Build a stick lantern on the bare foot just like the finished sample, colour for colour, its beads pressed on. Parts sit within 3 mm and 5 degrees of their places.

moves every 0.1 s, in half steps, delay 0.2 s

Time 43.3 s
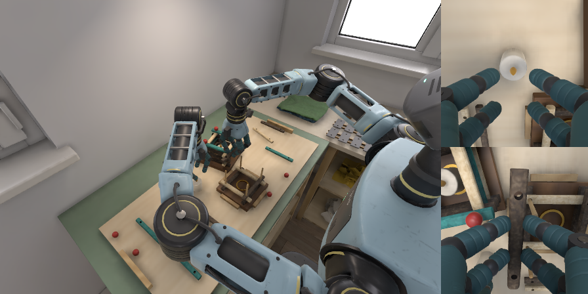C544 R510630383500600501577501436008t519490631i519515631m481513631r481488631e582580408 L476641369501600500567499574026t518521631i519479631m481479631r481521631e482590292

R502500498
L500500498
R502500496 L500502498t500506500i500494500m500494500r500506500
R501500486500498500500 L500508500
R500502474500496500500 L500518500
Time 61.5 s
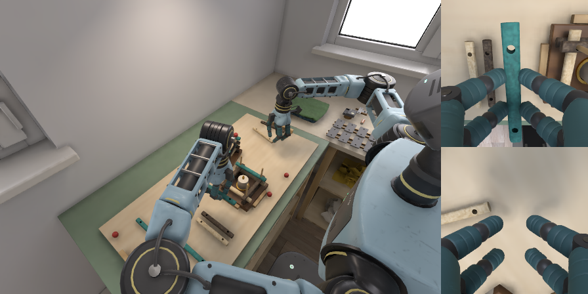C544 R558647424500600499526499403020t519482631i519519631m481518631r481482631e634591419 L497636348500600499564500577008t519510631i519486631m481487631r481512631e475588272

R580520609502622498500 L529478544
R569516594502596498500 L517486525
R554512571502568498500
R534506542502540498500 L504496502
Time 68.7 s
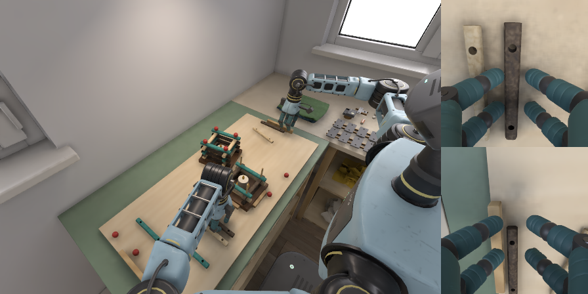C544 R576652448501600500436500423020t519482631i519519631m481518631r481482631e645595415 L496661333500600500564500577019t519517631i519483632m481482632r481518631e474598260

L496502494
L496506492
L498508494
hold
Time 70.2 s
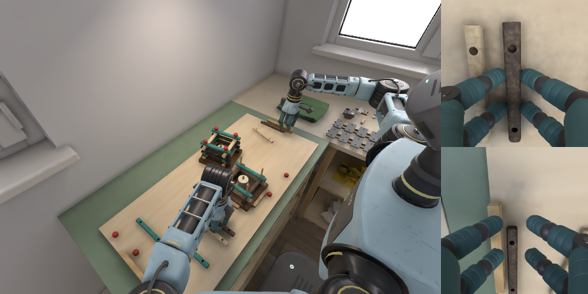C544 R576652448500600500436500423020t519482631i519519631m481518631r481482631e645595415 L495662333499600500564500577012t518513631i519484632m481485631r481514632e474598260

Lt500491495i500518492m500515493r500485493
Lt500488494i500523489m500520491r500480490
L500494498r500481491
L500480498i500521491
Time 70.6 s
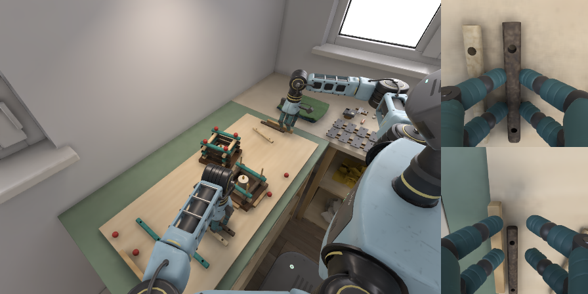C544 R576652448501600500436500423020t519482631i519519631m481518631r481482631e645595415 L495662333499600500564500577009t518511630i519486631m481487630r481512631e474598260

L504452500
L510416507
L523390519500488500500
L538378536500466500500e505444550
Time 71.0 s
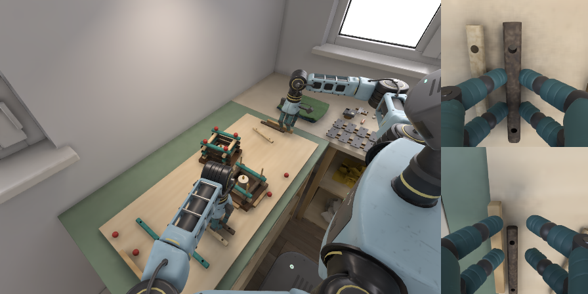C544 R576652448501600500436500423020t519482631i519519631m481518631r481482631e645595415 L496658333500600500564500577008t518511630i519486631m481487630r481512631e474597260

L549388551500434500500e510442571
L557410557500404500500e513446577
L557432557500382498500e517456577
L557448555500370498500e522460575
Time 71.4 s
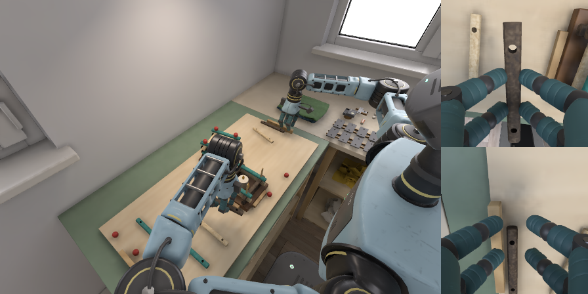C544 R576652448501600500436500423020t519482631i519519631m481518631r481482631e645595415 L501640339499600500546500589008t518511630i519486631m481487630r481512631e474590266

L555454553502364500500
L555458553502362500500
L555466555502372500500
L555476555502388500500
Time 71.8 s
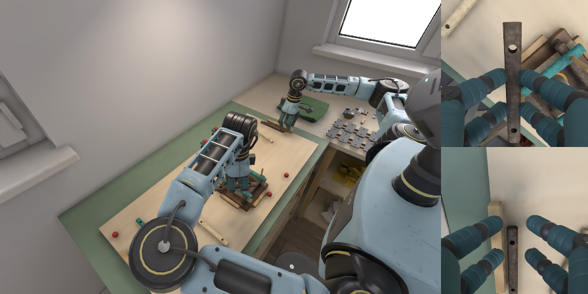C544 R576652448501600500436500423020t519482631i519519631m481518631r481482631e645594415 L510631349499600500479500598008t518511630i519486631m481487630r481512631e478582278

L547494547500416498500
L534512532502446500500
L519520517502472498500
L508518504
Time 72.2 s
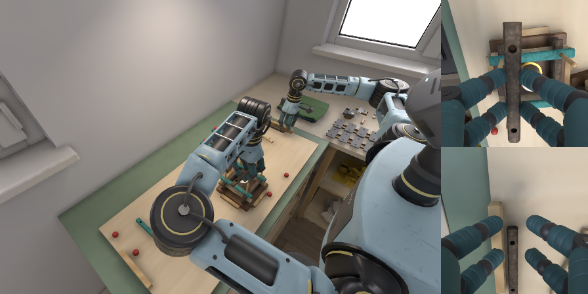C544 R576652448501600500436500423020t519482631i519519631m481518631r481482631e645594415 L518628357499600500428500570008t518511630i519486631m481487630r481512631e483578289

hold
hold
hold
hold
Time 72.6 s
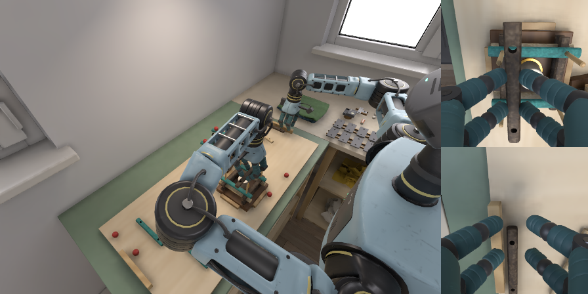C544 R576652448501600500436500423020t519482631i519519631m481518631r481482631e645594415 L520631359500600500423500564008t518511630i519486631m481487630r481512631e484578291

R518500497500500502500
R536504496 L502498498
R550516495 L514500501500502500500
R554530495 L528502504
R540546496 L538508506500504500500
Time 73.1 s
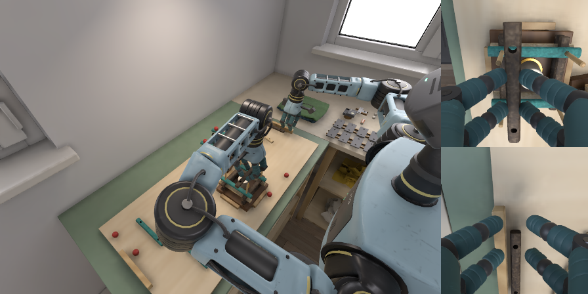C544 R578652448500600500436500423020t519482631i519519631m481518631r481482631e647595414 L520631359500600500423500564008t518511630i519486631m481487630r481512631e484578291

R518554501 L538514506500506500500
R491542512 L528520504
R469524524 L514528501
R454508535 L506542498
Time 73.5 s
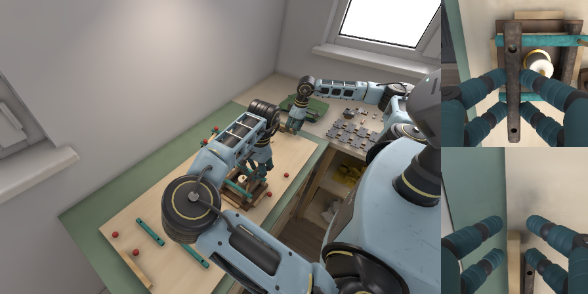C544 R585658448499600500436500423020t519482631i519519631m481518631r481482631e652596412 L525632360500600500424500565008t518511630i519486631m481487630r481512631e485578294

R447500541e436490528 L502558498
R445498543e430490526 L500562498
R447496543e431486522 L500556498
R452498539e435492520 L500540496
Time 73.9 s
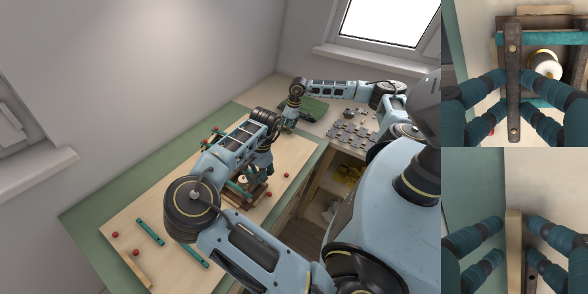C544 R578662454500600499436499423020t519482631i519519631m481518631r481482631e645596415 L526639361500600500425500566008t518511630i519486631m481487630r481512631e485581296

R458496534
R471496520
R485494509
R496486502
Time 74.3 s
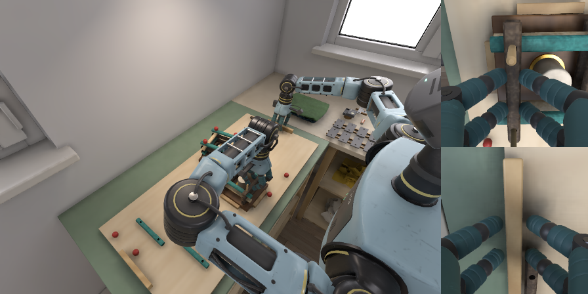C544 R570662460500600499436499423020t519482631i519519631m481518631r481482631e635595419 L526645361500600500425500566008t518511630i519486631m481487630r481512631e485584296

R500472498
R500456498
R492444502
R469450512
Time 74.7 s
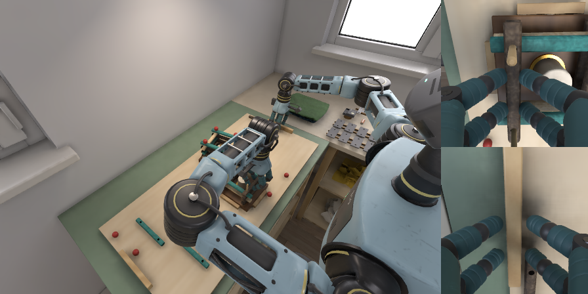C544 R569659461500600500436500423020t519482631i519519631m481518631r481482631e633594419 L526645361500600500425500566008t518511630i519486631m481487630r481512631e485584296

R442464525
R420480537
R409492543
R422496537
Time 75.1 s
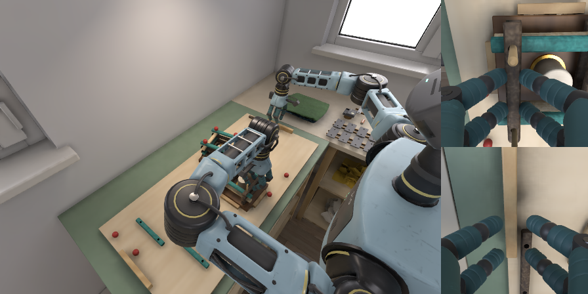C544 R564652464500600500436499423020t519482631i519519631m481518631r481482631e629592420 L526645360500600500425500566008t518511630i519486631m481487630r481512631e485584296

R440498526
R465498514
hold
hold
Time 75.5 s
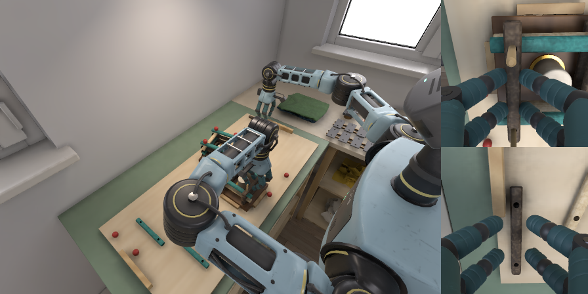C544 R552652470500600499436499423020t519482631i519519631m481518631r481482631e612592420 L526645361500600500425500566008t518511630i519486631m481487630r481512631e485584296

hold
R500498498
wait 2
Lt500494498i500510496m500510496r500490496
Lt500501500i500501500m500501500r500501500
Lt500502500i500498500m500498500r500502500
Lt500504500i500496500m500496500r500504500
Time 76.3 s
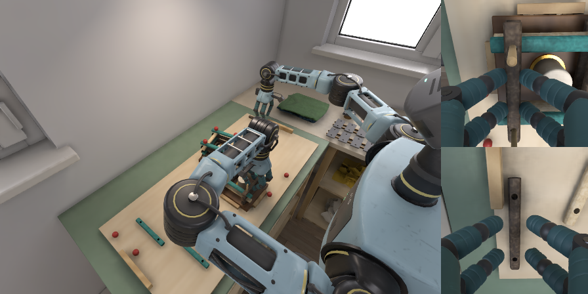C544 R550652470500600500436500423020t519482631i519519631m481518631r481482631e609592420 L526645360500600500425500566010t518512631i519486631m481486630r481512631e485584296

Lm500496500
Li500497500
Lt500502500i500499500m500499500r500503500
Lt500502500r500502500
R500502498 L500490498t500502500
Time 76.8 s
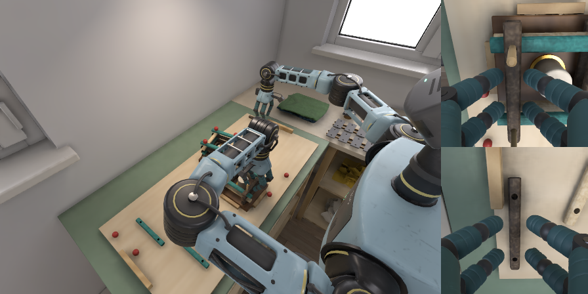C544 R550652470500600500436500423020t519482631i519519631m481518631r481482631e609592420 L526646360500600500425500566018t519516631i519482631m481482631r481517631e485584296

R496508502 L500474498
R492520504 L496448494500508500500
R488530507 L489416487500524500500
R490538505 L470410472500546500500
R492538504 L445428451500568500500
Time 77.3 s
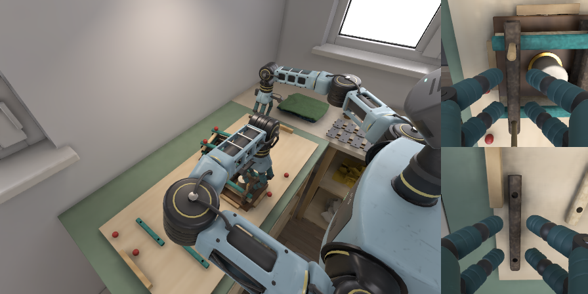C544 R550654471500600500436500423020t519482631i519519631m481518631r481482631e607593420 L526641360500600500426500568020t519518631i519482631m481482631r481518631e485583296

R496534500 L420470429500590500500e461502414
R498528498 L401516412498614500500
R500520498 L392550403498630502500
L388574401498640502500
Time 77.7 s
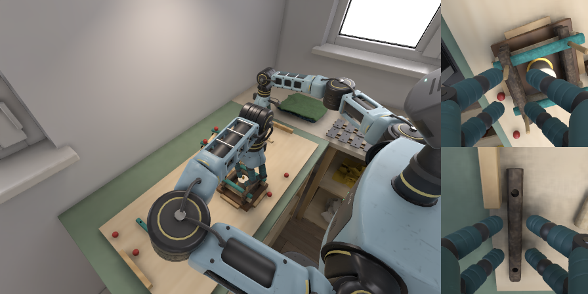C544 R548660472500600500436500423020t519482631i519519631m481518631r481482631e604596419 L517631353500600501456500590020t519518631i519482631m481482631r481518631e482580288

L390584403500638502500
L395586406498626502500
L409576418500600502500
L432560436498570502500
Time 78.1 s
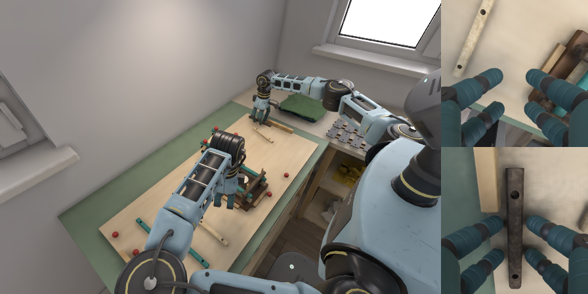C544 R548662472500600500436500423020t519482631i519519631m481518631r481482631e603597419 L502640340500600500519500598020t519518631i519482631m481482631r481518631e475588268

L454538457498542500500
L477520477
L491508489500508500500
Ri500499500
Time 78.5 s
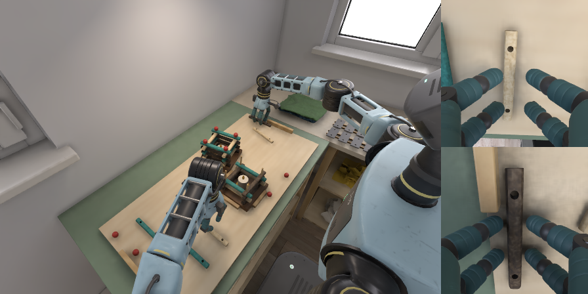C544 R548662472500600500436500423020t519482631i519519631m481518631r481482631e603597419 L489651328500600500562500579020t519518631i519482631m481482631r481518631e474594254

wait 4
Rm500501499 L502498500
hold
L502498500
Rm500500501 L502498500
hold
hold
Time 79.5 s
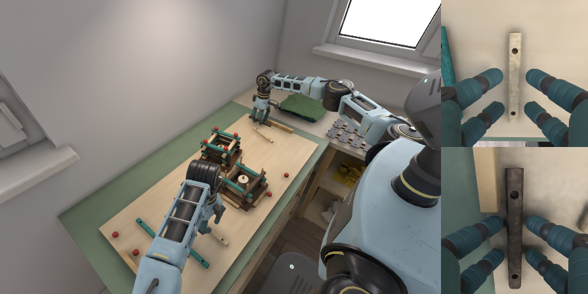C544 R548662472500600500436500423020t519482631i519518631m481519631r481482631e603597419 L488652328500600500563500577020t519518631i519482631m481482631r481518631e475594252

Rt500504500i500495500m500495500r500505500
Rm500494500
Rt500504500i500495500r500505500
Rt500504500i500495500m500494499r500505500
R502500498t500500501i500499500m500493499r500505500
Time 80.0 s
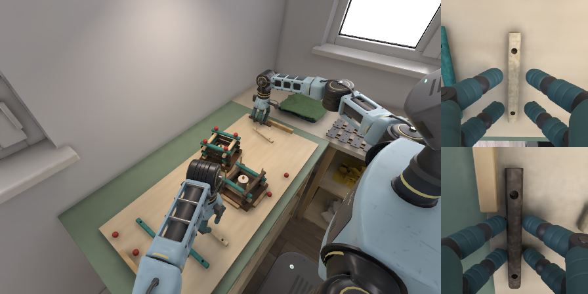C544 R548662472500600500436500423013t519485631i519515631m481516632r481485631e603597419 L488652328500600500563500577020t519518631i519482631m481482631r481518631e475594253

Rt500501500i500497499m500497499r500502499
Rt500506497i500489496m500491496r500509496
Rt500511495i500483492m500484493r500516492
Rt500513494i500479490m500480490r500520490
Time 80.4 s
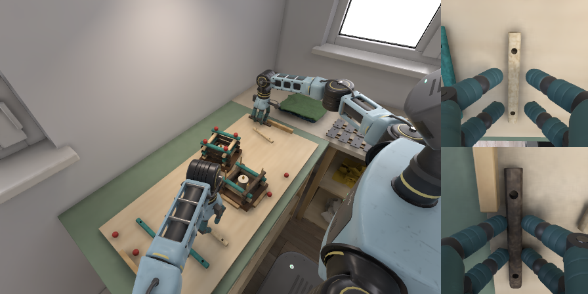C544 R548662472500600500436500423011t519486631i519514632m481514632r481487632e603597419 L488652328500600500563500577020t519518631i519482631m481482631r481518631e475594253

Rt500511495r500519491
R502492498m500481491
R502478498
R498448494500496500500
R497414486500488500500
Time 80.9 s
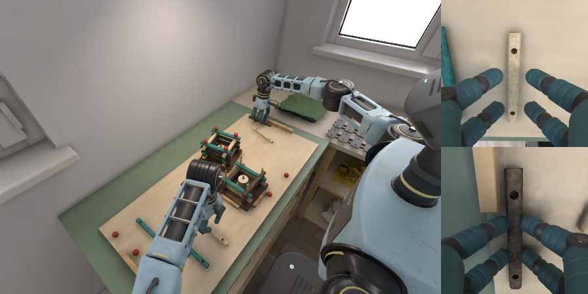C544 R548662472500600500436500423008t519488630i519512631m481513631r481488631e603597419 L488652328500600500563500577020t519518631i519482631m481482631r481518631e475594253

R488390465500476500500
R476378436500462500500
R461388408500448500500
R451408381500438498500e512456497
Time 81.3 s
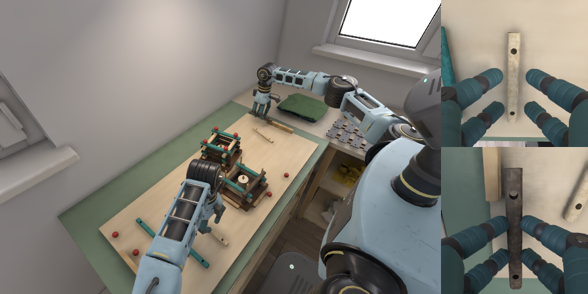C544 R548651471499600500440500420008t519488630i519512631m481513631r481488631e605593419 L488652328500600500563500577020t519518631i519482631m481482631r481518631e475594253

R444432364500430498500e502464496
R441452352498424498500
R439466348498420500500
R437474346498416500500
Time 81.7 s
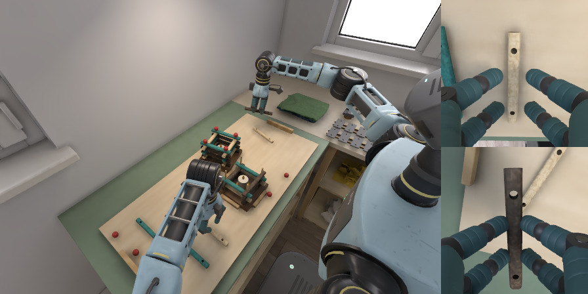C544 R540636455500600501467501406008t519488630i519512631m481513631r481488631e609586419 L488652328500600500563500577020t519518631i519482631m481482631r481518631e475594253

R435476344498416500500
R435478344498416500500
R435480344498418500500
R435480344498420500500
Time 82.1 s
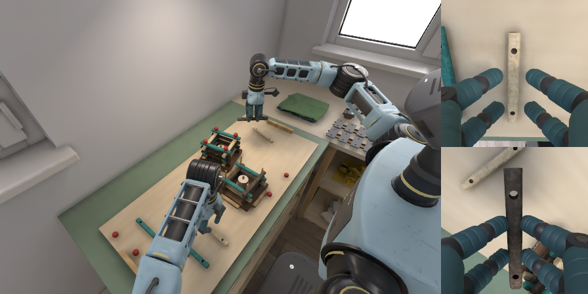C544 R531631432500600501510501400008t519488630i519512631m481513631r481488631e606583418 L488652328500600500563500577020t519518631i519482631m481482631r481518631e475594253

R435480344498424500500e424482469
R435480344498430500500e416480461
R439486354498440500500
R446498369498452500500
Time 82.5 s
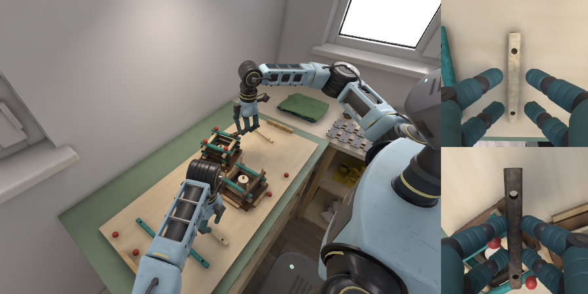C544 R520628407500600501551500414008t519488630i519512631m481513631r481488631e596581415 L488652328500600500563500577020t519518631i519482631m481482631r481518631e475594253

R460514397498466502500
R476528432498478502500
R488530463
hold
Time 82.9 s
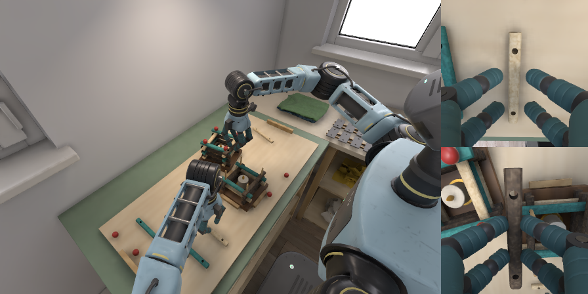C544 R511627386501600501574500432008t519488630i519512631m481513631r481488631e584578409 L488652328500600500563500577020t519518631i519482631m481482631r481518631e475594253

hold
hold
R502500500
hold
